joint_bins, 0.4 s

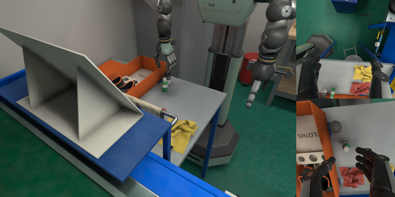R joints 105 36 -116 121 -69 2 82, 440 -164 164, 1 0 -100, 0 100 0, 52, tips 0 -35 145, 23 34 147, 0 34 147, -23 34 147. L joints 119 48 -129 105 -69 14 -37, 521 313 215, 0 -1 -100, 100 1 0, 126, tips 0 76 145, 23 -74 147, 0 -74 147, -23 -74 147. Torso joints 845. Base. Camera 1274 372 711, -62 -49 -61, -59 80 -5

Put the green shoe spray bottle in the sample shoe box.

116 125 124 120 134 117 123 90 128 130 128 128 126 128 128 126 128 128 126 128 128 128 128 128 128 128 128 255 128 128 128 128 128 128 128 128 128 128 128 128 128 128 128 128
